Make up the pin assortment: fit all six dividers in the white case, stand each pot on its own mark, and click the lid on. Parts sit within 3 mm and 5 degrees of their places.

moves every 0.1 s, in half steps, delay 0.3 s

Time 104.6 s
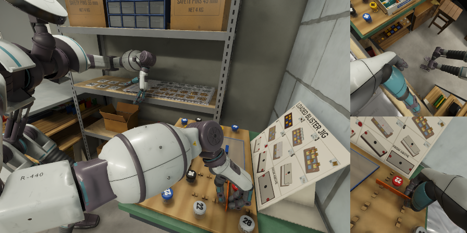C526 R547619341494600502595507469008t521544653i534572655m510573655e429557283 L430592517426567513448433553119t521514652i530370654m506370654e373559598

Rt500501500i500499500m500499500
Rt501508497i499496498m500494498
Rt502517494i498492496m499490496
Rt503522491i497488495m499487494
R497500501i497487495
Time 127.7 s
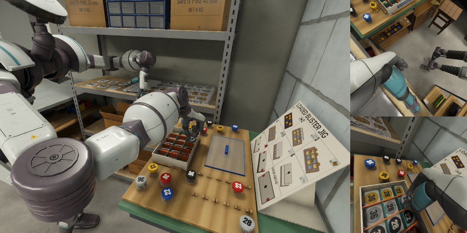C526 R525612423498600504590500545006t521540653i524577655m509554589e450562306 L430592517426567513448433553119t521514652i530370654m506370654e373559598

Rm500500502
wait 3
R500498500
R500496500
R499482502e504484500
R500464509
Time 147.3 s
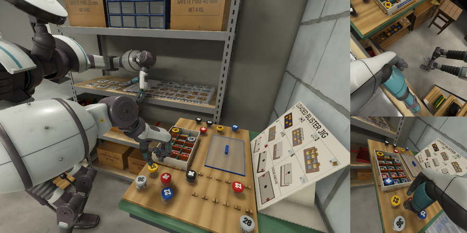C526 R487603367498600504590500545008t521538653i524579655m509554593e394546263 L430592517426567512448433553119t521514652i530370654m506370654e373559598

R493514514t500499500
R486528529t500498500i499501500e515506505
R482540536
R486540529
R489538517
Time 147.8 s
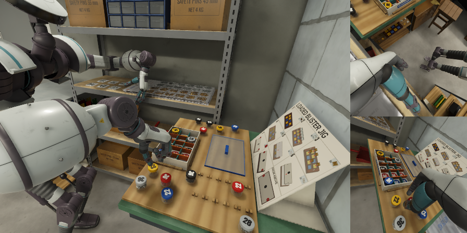C526 R486604368498600504590500545008t521538653i524579655m509554593e394547263 L430592517426567513448433553119t521514652i530370654m506370654e373559598

R496528507
R499516502
hold
hold
Rt500502500i500497500
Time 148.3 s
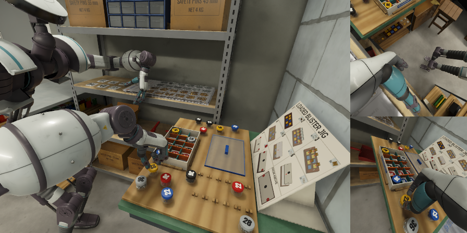C526 R483613374498600504590500545010t521536653i523580655m509554593e397550264 L430592517426567513448433553119t521514652i530370654m506370654e373559598

Rt501505500i501494500
Ri501494500
Rt500505500i501493500
Rt500505500i501493500
Rt500499500i501493500
Rt500502499i500496499
Rt500506498i501494497m500500499
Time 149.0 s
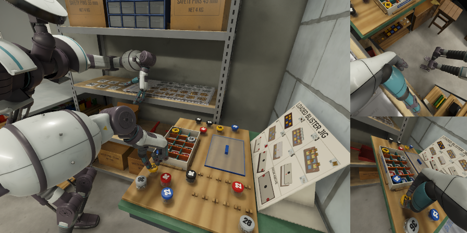C526 R483613374498600504590500545004t522540653i524574655m509554593e397550264 L430592517426567513448433553119t521514652i530370654m506370654e373559598

Rt501510497i502492496m500500496
Rt501513497i502489496
Rm500500496
Rt501512497m500500496
Rm500500496
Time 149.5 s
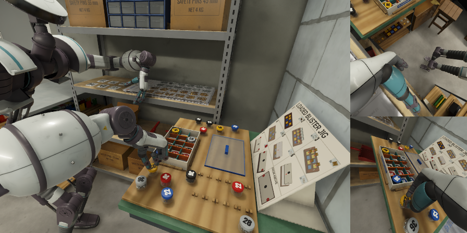C526 R483613374498600504590500545004t521539654i524572655m509554592e397550264 L430592517426567513448433553119t521514652i530370654m506370654e373559598

hold
R500500500m500500496
R500488500
R500470500t501510497i502490497m500500496
R504442504t501507498i501493498m500500497
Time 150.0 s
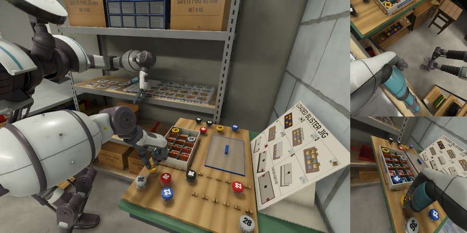C526 R483613374498600504590500545003t521539654i524572655m509554586e397550264 L430592517426567513448433553119t521514652i530370654m506370654e373559598

R509426513m500501498
R527434540m500501501e557490524
R547454566m500500502
R562478587
R566494591m500500502
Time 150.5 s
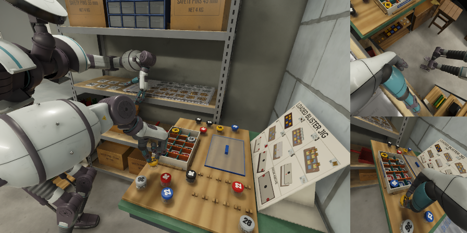C526 R484603374498600504590500544003t521539654i524572655m509555581e398548264 L430592517426567513448433553119t521514652i530370654m506370654e373559598

R566500591
R564500590
R563498589t500508498i501491498m500500499e590514574
R563500589t500509498i501490497m500500497e586508579
R564500590t501510498e581506580
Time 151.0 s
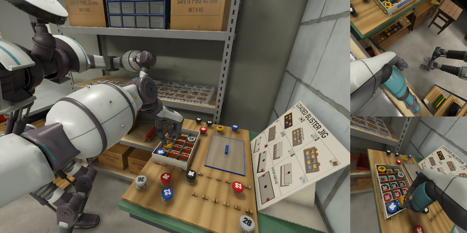C526 R499597394497600504590501545004t521539654i524572655m509555583e424552278 L430592517426567513448433553119t521514652i530370654m506370654e373559598

R564502590t501511497i502489496m500501497e575506582
R562500587t501512497
R556502580
R548504569m500500499
R543508557
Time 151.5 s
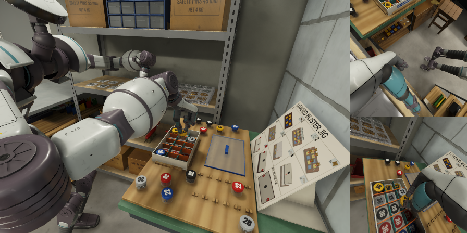C526 R515597416497600503589501545004t521539654i524571655m509555581e446554298 L430592517426567513448433553119t521514652i530370654m506370654e373559598

R532514543
R521518529
R511514514
Rt501509498i501491498
Rt501507498i501494498m500500501
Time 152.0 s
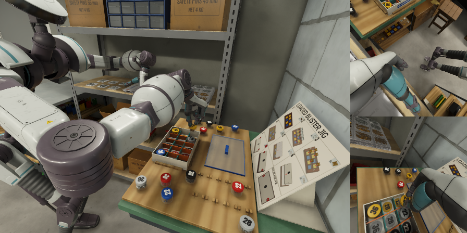C526 R527599433497600503589501545004t521539654i524572655m509556579e458556315 L430592517426567513448433553119t521514652i530370654m506370654e373559598

Rm500499503
hold
R500510500m500499503
R500528500
R500542500e497514501
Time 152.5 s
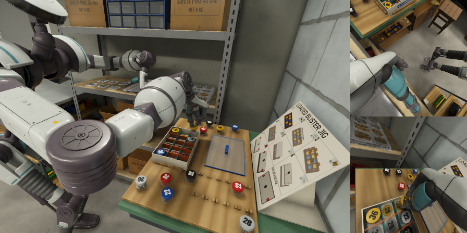C526 R529601434498600504590500545004t521539654i524572655m509556580e458557316 L430592517426567513448433553119t521514652i530370654m506370654e373559598

R503546499
R503538499
R501530498
R500518500
hold
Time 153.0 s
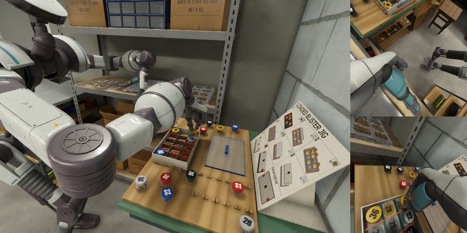C526 R529607434498600504590500545004t521539654i524572655m509555583e458560316 L430592517426567513448433553119t521514652i530370654m506370654e373559598

R500502500
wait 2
Rt500506499i500495499m500500502
Rt500503499i500499499m500500503
Rt500500499i499504499m500501505
Rt500498499i499506499m500501505
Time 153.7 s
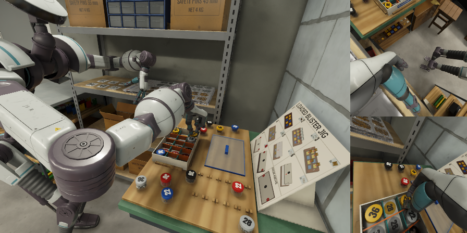C526 R529612434498600504590500545004t521539654i524572655m509555583e457563316 L430592517426567513448433553119t521514652i530370654m506370654e373559598

Rt500498500i499506500m500501504
Rm500500503
Ri500501500m500500502
Rm500500502
Rm500499502
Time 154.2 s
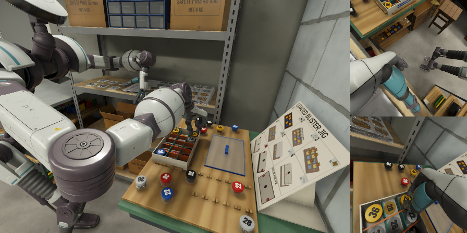C526 R529612434498600504590500545007t521539653i523577655m509556589e457563316 L430592517426567513448433553119t521514652i530370654m506370654e373559598

hold
R500498500
R500496500
R502486501
R504470502
R520458510
R544458524e525472535
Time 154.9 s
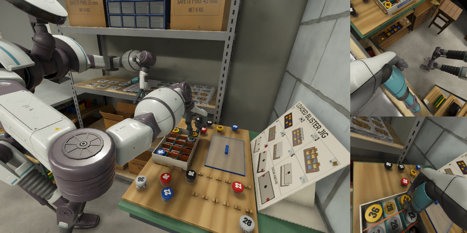C526 R529611434498600504590500545008t521538653i523578655m509555593e457562316 L430592517426567513448433553119t521514652i530370654m506370654e373559598

R562472533
R565486535
R559498529
R548500524
R532500516
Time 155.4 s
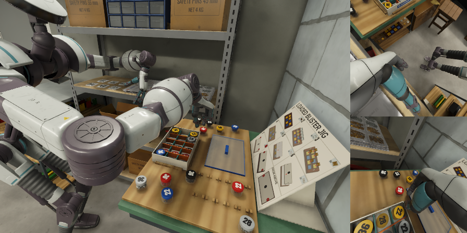C526 R538603439498600504590501545008t521538653i523578655m509554592e462558322 L430592517427567513448433553119t521514652i530370654m506370654e373559598

R514500507
hold
hold
R493514514t500498500i500502500
R486528529e504510515
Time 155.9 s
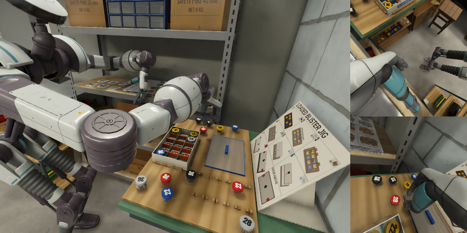C526 R547603443498600504590501545008t521538653i523578655m509554592e466558331 L430592517426567513448433553119t521514652i530370654m506370654e373559598

R481542538e504516520
R485540530e503518517
R491538518e501520512
R497528505
R500516500
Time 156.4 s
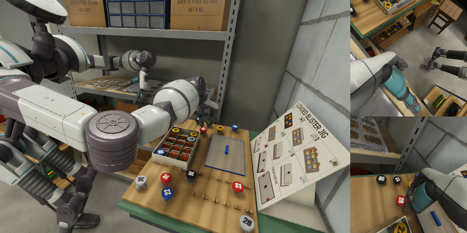C526 R545609448498600504590500545011t521536653i523580655m509554592e466559333 L430592517426567513448433553119t521514652i530370654m506370654e373559598

hold
hold
hold
Rt500504500i500498500
Rt500506500i500496500
hold
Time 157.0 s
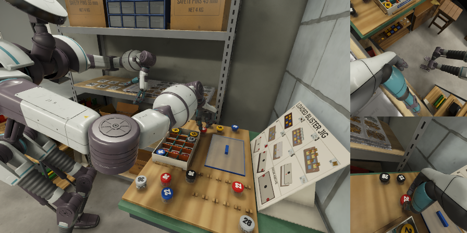C526 R544613450498600504590500544011t521536653i523580655m509554592e466563335 L430592517427567513448433553119t521514652i530370654m506370654e373559598

Rt500505500i500496500
Rt500505500i500496500
Rt500505500i500496500
Rt500501500i500499500
Rt501504498i501496499
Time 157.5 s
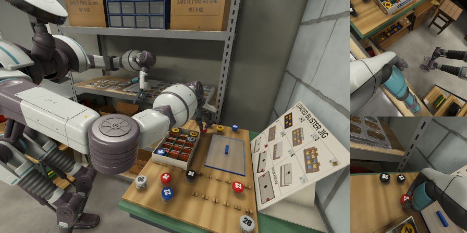C526 R544613450498600504590500545003t521541653i524576655m509554592e466563335 L430592517426567513448433553119t521514652i530370654m506370654e373559598

Rt501508497i501493498m500500496
Rt501510497i501491497
Rm500500496
Rm500500496
Rm500500496
Rm500500496
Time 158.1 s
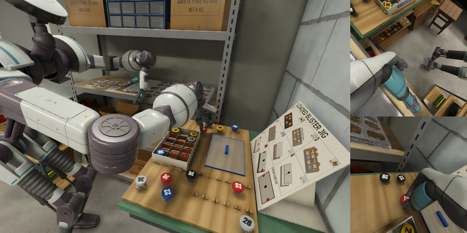C526 R544613450498600504590500545003t521542653i524575655m509555590e466563335 L430592517426567513448433553119t521514652i530370654m506370654e373559598

R500494500m500500496
R500476500
R496450496m500500496
R489424486t501507498i501494498m500500496e502460483
R472424466t501505499i501496499m500501498
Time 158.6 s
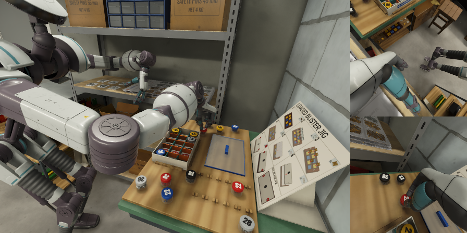C526 R544613450498600504590500545003t521542653i524575655m509555584e466562335 L430592517426567513448433553119t521514652i530370654m506370654e373559598

R451444437m500500501
R433476415m500500503
R427492405t501506498i500494498e450494399
R425500404t501507498m500501500e443496400
R426500407t501508498i501492498m500501498e437494402
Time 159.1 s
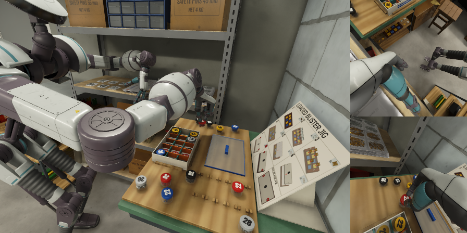C526 R539598444499600504590500545003t521542653i524576655m509555580e464556327 L430592518426567512448433553119t521514652i530370654m506370654e373559598

R425500409499500502500t501509498i501491498e432496403
R428502411t502510497m500500498e431494410
R435504416e431496419
R443506427i502491497e437494433
R454512444m500500499e446496446
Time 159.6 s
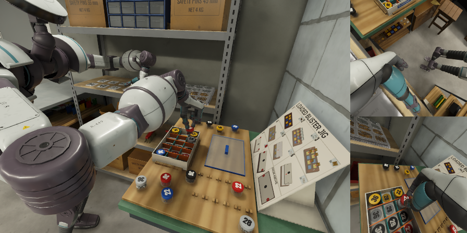C526 R520597421499600504590499544003t521542653i524576655m509556580e449555302 L430592517426567512448433553119t521514652i530370654m506370654e372558598

R467520459
R481520475t501507498i500493498
R492512489t501504499i500496499m500500501
Rm500499503
Rm500499504
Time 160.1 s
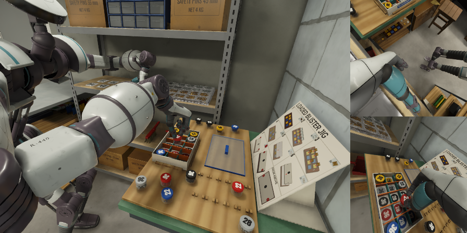C526 R506599404499600504590499544003t521542653i524576655m509556579e434554286 L430592517427567512448433553119t521514652i530370654m506370654e372558598

hold
R500502500
R500518500
R498536499
R499546497
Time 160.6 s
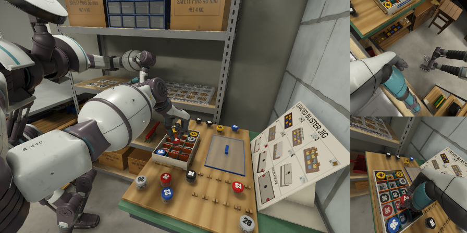C526 R505601403498600503590500544002t521542653i524576655m509555582e433555285 L430592517426567512448433553119t521514652i530370654m506370654e373559598

R501544498
R503534499
R500526500
R500512500
hold
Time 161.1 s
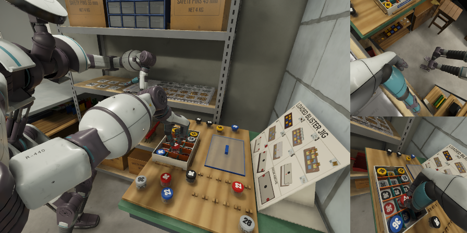C526 R505608403498600503590500544002t521542653i524576655m509555583e432558285 L430592517426567513448433553119t521514652i530370654m506370654e373559598

R500500500
hold
hold
Rm500500502
Rt500500499i500499499m500499504
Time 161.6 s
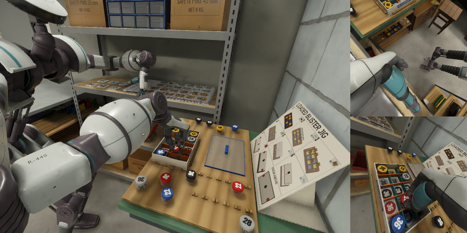C526 R505612403498600503590500544002t521542653i524576655m509555583e431560285 L430592517426567513448433553119t521514652i530370654m506370654e373559598

Rt500497500i499502500m500498506
Rt500496500m500497506
R500502500t501496500i500503500m500499504
Ri500501500m499500503
Rt500499500
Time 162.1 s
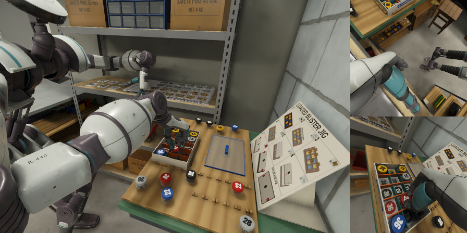C526 R505612403498600503590500544003t521542653i524576655m509554586e431560285 L430592517426567513448433553119t521514652i530370654m506370654e373559598

Rm500501502
hold
R500498500m500502501
Rm500501501
R500496500
R501484498e502486496
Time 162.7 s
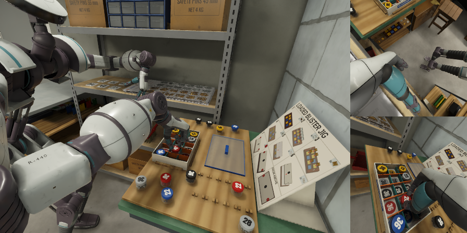C526 R505612403498600503590500544007t521538653i524578655m509553592e431560285 L430592517426567513448433553119t521514652i530370654m506370654e373559598

R504464493e501476494
R512454472
R525460441
R539474412
R546488395
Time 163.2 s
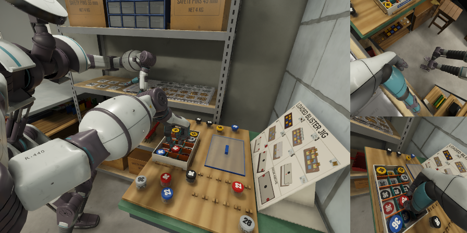C526 R505607402498600503590500544008t521538653i524578655m509554593e432558285 L430592517426567512448433553119t521514652i530370654m506370654e373559598

R546498394e452480462
R546500398e456480467
R542498407
R537502418
R530502430
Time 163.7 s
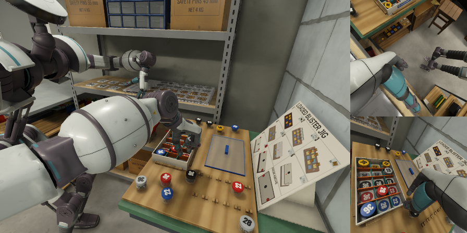C526 R515603379498600503590500544008t521538653i523578655m509554593e422553277 L430592517426567512448433553119t521514652i530370654m506370654e373559598

R526502444
R517500462
hold
hold
R499500502
